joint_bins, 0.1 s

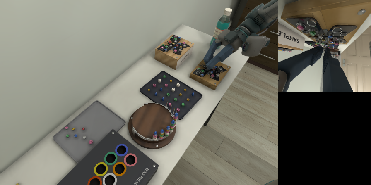R joints 71 68 71 44 87 -138, 373 -453 66, 49 71 -50, -76 63 16, 7. Torso joints 103. Base. Camera 410 145 565, 25 -58 -78, -92 -39 0

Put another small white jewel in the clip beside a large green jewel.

128 129 127 128 128 128 23 128 128 128 128
